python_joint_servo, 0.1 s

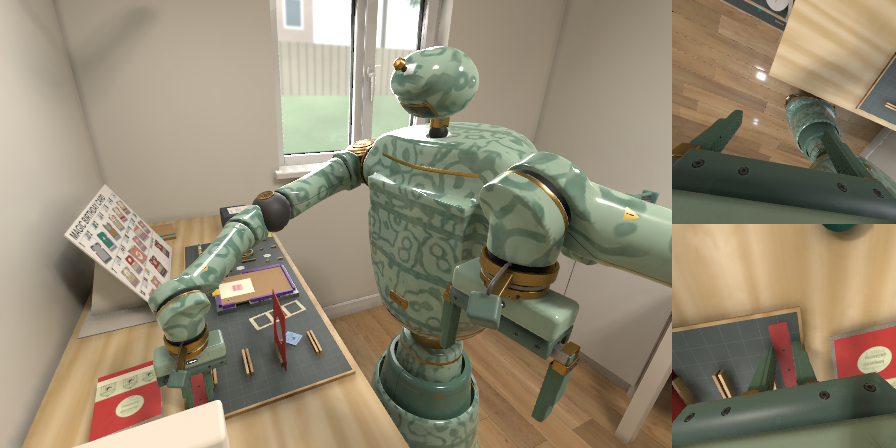R joints 85 -1 -91 38 -126 94 -71, 614 -47 21, 0 0 -100, 99 -12 0, 23. L joints 106 79 -77 135 153 -130 105, 336 320 250, -1 0 -100, -1 -100 0, 110. Torso joints 289. Base. Camera 651 453 555, -52 -76 -39, -83 56 1
right.servo_j([1.489, -0.018, -1.592, 0.668, -2.203, 1.637, -1.238])
right.gripper.move(0.023)
left.servo_j([1.858, 1.372, -1.340, 2.353, 2.669, -2.265, 1.827])
left.gripper.move(0.110)
torso.move(0.289)
base.move(0.000, 0.000, 0.000)

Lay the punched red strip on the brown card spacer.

right.servo_j([1.488, -0.024, -1.591, 0.656, -2.202, 1.636, -1.244])
right.gripper.move(0.020)
left.servo_j([1.858, 1.371, -1.340, 2.352, 2.669, -2.265, 1.827])
